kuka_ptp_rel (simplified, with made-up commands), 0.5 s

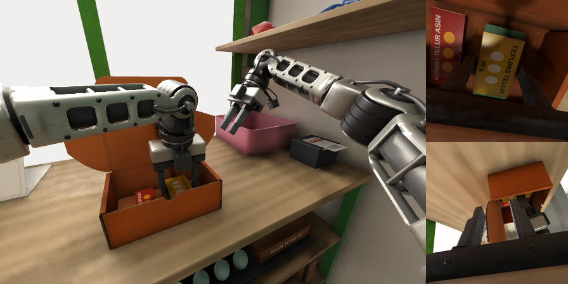R joints 114 41 -96 49 -46 103 -74, 531 -264 157, -3 59 -81, -100 -4 0, 38. L joints 112 -8 -98 63 -75 88 -107, 474 -101 48, 18 1 -98, 5 -100 0, 66. Torso joints 198. Base. Head -24 21. Camera 125 -37 290, 85 -38 -36, -40 -92 0

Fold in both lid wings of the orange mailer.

L: PTP_REL {A1 2.68, A2 -0.75, A3 2.12, A4 -3.50, A5 1.58, A6 3.54, A7 -2.18}
